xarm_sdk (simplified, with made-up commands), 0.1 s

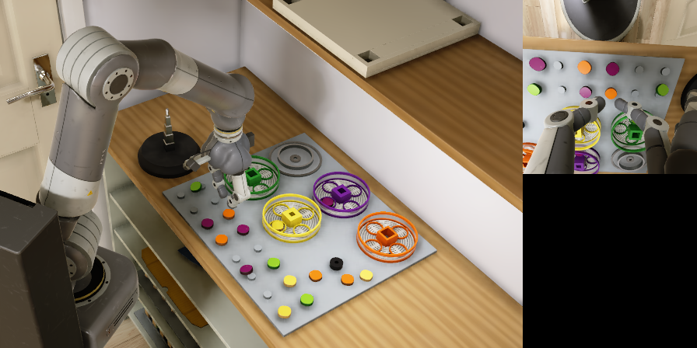R 435 -154 87, 0 0 -100, 51 86 0, 15, tips 0 -20 176, 30 124 157, 0 18 178, -30 125 157. Base. Camera -702 -698 1283, 69 28 -67, 41 -91 4
arm.set_servo_cartesian([434.6, -154.1, 87.3, 179.9, 0.3, 149.2])
arm.set_gripper_position(83)
arm.move_thumb(0.0, -19.9, 175.9)
arm.move_index(30.3, 124.2, 157.4)
arm.move_middle(0.0, 18.3, 177.8)
arm.move_ring(-30.3, 124.7, 156.7)
base.move(0.0, 0.0, 0.0)

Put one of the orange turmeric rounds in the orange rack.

arm.set_servo_cartesian([391.6, -165.9, 84.2, 180.1, -0.1, 149.1])
arm.set_gripper_position(87)
arm.move_thumb(0.0, -20.1, 175.3)
arm.move_index(30.3, 124.5, 157.1)
arm.move_middle(0.0, 18.4, 177.8)
arm.move_ring(-30.3, 125.0, 156.5)
